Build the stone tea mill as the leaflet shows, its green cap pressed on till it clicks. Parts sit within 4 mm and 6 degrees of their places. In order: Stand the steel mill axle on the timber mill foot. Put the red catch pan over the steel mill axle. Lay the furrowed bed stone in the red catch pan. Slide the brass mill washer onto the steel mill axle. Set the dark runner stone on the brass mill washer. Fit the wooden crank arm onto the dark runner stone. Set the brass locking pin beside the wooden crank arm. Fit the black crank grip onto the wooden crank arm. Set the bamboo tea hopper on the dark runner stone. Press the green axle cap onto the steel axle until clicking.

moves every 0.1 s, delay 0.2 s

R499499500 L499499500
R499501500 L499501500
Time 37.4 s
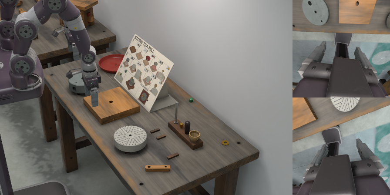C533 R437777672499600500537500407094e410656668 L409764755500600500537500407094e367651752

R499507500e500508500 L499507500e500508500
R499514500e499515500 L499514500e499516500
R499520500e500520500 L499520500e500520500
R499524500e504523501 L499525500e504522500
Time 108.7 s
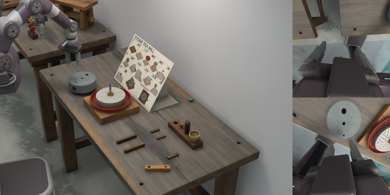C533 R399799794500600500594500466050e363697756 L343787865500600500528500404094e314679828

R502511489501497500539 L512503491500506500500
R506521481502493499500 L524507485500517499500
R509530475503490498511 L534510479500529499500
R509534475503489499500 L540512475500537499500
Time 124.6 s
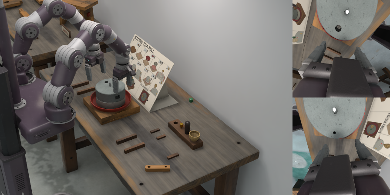C533 R470802736497600504569499572087e441701691 L432801769505600497440501420094e392694744

R523502441499540500491 L441487517500461502500
R523507440498541500500 L440488517500461502500
R523509440498541500492 L439488517500461503500
R523511439499541500500 L438489518499460503500
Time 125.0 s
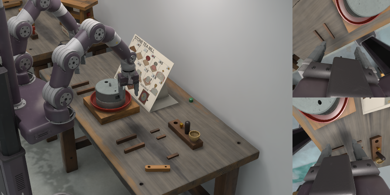C533 R479801713499600505597499526068e444694678 L409794776504600500489500401094e377685743

R522513439499541500491 L440489517499461503500
R522515441498540501500 L446490515500467503500
R522517440498540501494 L453492513500473502500
R523518441498540500500 L467494509500484502500
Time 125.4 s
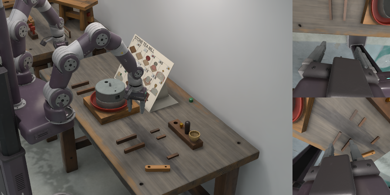C533 R489806687501600504594501465051e450694666 L383789784502600500545499411094e363680742

R522518442499539500500 L480496505
R521520442499539500500 L490498503
R520522442499539500500
R520525443499538501500
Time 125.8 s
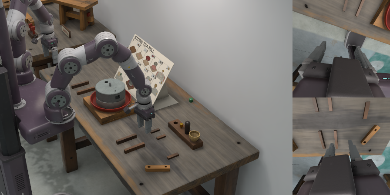C533 R499814662500600502558501418045e459699654 L370787787500600500562500421094e357679742

R520526445499535501500 L499499499
R517528453499523500500
R513529463499511499500
R507524477
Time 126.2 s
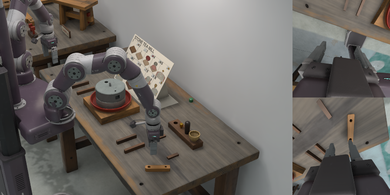C533 R508825638499600501508502400045e469709640 L370787787500600500562500421094e357679742

R502516491499501499500
R500509498
hold
hold
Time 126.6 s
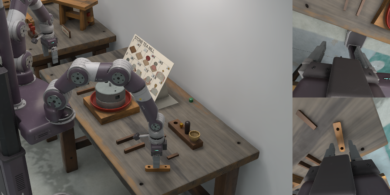C533 R511835630500600501502501400045e474718634 L370787787500600500562500421094e357679742

hold
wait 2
L498500501
hold
hold
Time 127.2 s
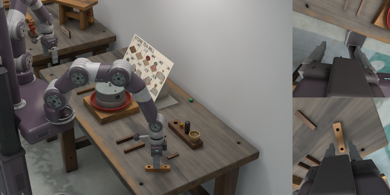C533 R511835630500600501502501400045e474719634 L370787787500600500562500421094e357679742

hold
R499499500
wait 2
R501503501
R503509502499501500500
R502517502
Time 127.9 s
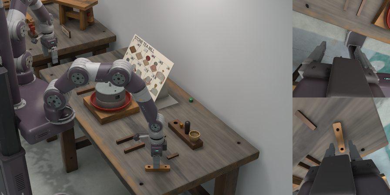C533 R511836630500600501502501400045e474719634 L370787788500600500562500421094e357679742

R501522502
R500519501
R500511500
R499505500
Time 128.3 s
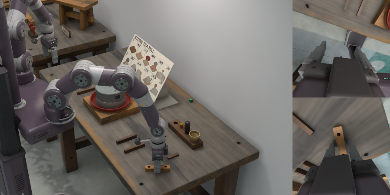C533 R512844631500600500501500400045e477725634 L370787788500600500562500421094e357679742

hold
hold
hold
R499502500500500500460
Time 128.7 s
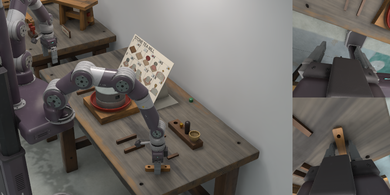C533 R512845631500600500501500400045e478728634 L370787788500600500562500421094e357679742

R499502500500500500460
R498502499500500500474
hold
hold
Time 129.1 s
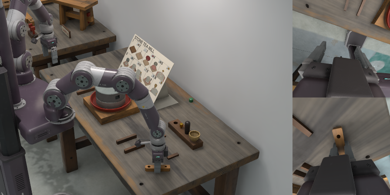C533 R512845631500600500501500400023e478728634 L370787788500600500562500421094e357679742

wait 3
R499495500
R498486502500499500500
R494474513500493499500
R487467526500486498500
R482467540500476497500
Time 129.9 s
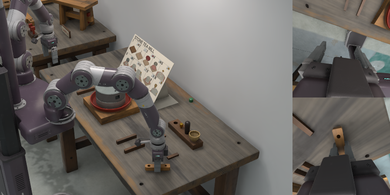C533 R512843632500600500502500400023e477726635 L370787788500600500562500421094e357679742

R479470550501466496500
R477474554502461496500
R476476557503458497500
R475478558504458497500
